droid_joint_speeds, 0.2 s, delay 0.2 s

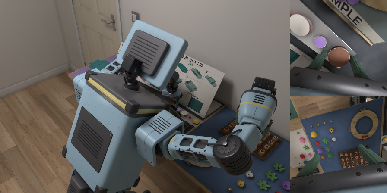R joints 33 117 16 105 122 -100 21, 378 -463 1127, 0 0 -100, 0 100 0, 110. L joints 117 28 -99 97 -94 80 -80, 515 114 822, 0 0 -100, -52 86 0, 67. Torso joints 374. Base. Camera -448 -772 1917, 51 60 -62, 75 -66 -3

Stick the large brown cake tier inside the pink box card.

[0.00, 0.00, 0.00, 0.00, 0.00, 0.00, 0.00, 0.00, 0.03, 0.01, 0.02, 0.03, 0.02, 0.03, 0.01, 0.53, 0.000, 0.000, 0.000, 0.00]
